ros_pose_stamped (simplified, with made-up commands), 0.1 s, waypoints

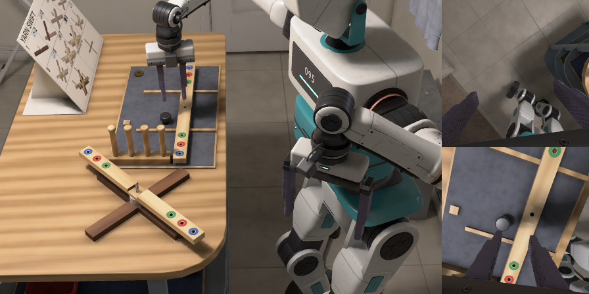R 374 -384 109, 0 1 -100, -97 23 0, 46. L 309 391 321, 0 0 -100, 67 -74 0, 128. Base. Camera 789 1193 1287, -25 -72 -65, -94 35 -3
right_pose: {position: {x: 0.3737, y: -0.3839, z: 0.1092}, orientation: {x: -0.622, y: 0.783, z: 0.001, w: 0.003}}
right_gripper: {position: 0.0455}
left_pose: {position: {x: 0.3094, y: 0.3906, z: 0.3211}, orientation: {x: 0.933, y: 0.361, z: 0.001, w: 0.001}}
left_gripper: {position: 0.1280}
base: {forward: 0.0000, left: 0.0000, turn_left: 0.000}

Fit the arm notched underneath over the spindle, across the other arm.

right_pose: {position: {x: 0.3338, y: -0.4330, z: 0.0692}, orientation: {x: -0.601, y: 0.799, z: 0.000, w: -0.001}}
left_pose: {position: {x: 0.3092, y: 0.3906, z: 0.3209}, orientation: {x: 0.933, y: 0.361, z: 0.002, w: 0.000}}
base: {forward: -0.0002, left: 0.0000, turn_left: 0.000}
